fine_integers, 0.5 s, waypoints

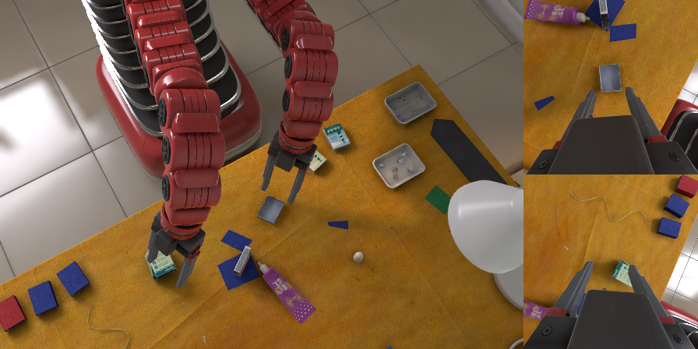R 726 -302 109, 14 -39 -91, -94 -34 0, 60. L 679 -36 39, 21 -34 -92, -84 -54 0, 49. Camera 1007 -290 1114, -32 21 -92, 51 86 2
72620,-30248,10894,23370,-16370,5022,6000,67870,-3650,3941,25429,-13897,5254,4900

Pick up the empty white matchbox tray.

72620,-30247,10850,23374,-16367,5019,6000,68404,-4451,1605,25439,-13916,5315,4900
